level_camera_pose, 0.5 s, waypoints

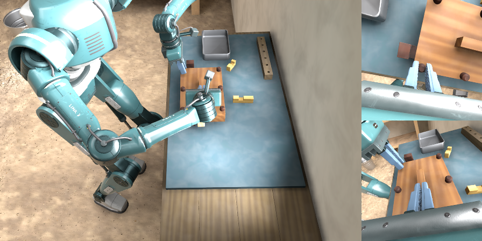R 33 864 847, 0 48 88, 100 0 0, 3. L -35 887 979, 26 97 0, 0 0 -100, 15. Base. Camera 1756, -4 77 63, 100 5 0
R508716462500548588600500500003 L491722495526597500500500400015 B500500500

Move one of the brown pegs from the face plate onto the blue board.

R508719462500550586600501500006 L492717495526597500499500400007
